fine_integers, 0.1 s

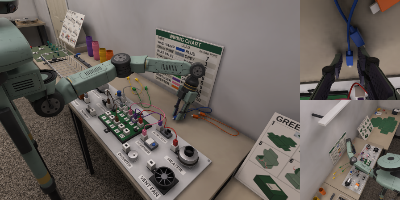R 723 -297 886, -34 6 -94, -17 -99 0, 28. Base. Camera 144 -708 1450, 56 60 -57, 74 -67 3
72304,-29714,88559,-30552,2569,5378,2833,0,0,0

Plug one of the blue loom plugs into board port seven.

72707,-29757,88556,-30570,2570,5241,2836,-1,-7,0
